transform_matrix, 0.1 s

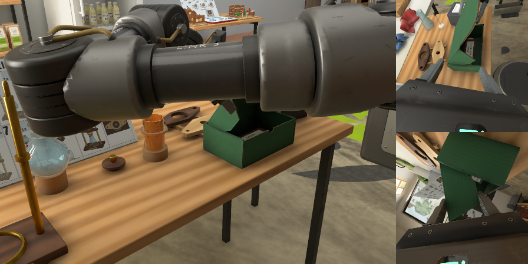R 517 -140 138, 33 82 -46, -81 0 -59, 70. L 505 106 193, 24 -72 -65, -93 3 -38, 83. Base. Camera -74 674 476, 68 -60 -42, -66 -75 -1
right matrix: 0.486 -0.807 0.335 0.517 -0.571 -0.003 0.821 -0.140 -0.662 -0.590 -0.463 0.138; gripper: 0.070
left matrix: -0.289 -0.926 0.242 0.505 -0.696 0.029 -0.718 0.106 0.658 -0.376 -0.653 0.193; gripper: 0.083
base: 0.000 0.000 0.000

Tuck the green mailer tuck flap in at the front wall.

right matrix: 0.489 -0.805 0.335 0.517 -0.571 -0.005 0.821 -0.140 -0.660 -0.593 -0.462 0.138; gripper: 0.067
left matrix: -0.211 -0.958 0.194 0.528 -0.773 0.042 -0.633 0.096 0.599 -0.284 -0.749 0.235; gripper: 0.077
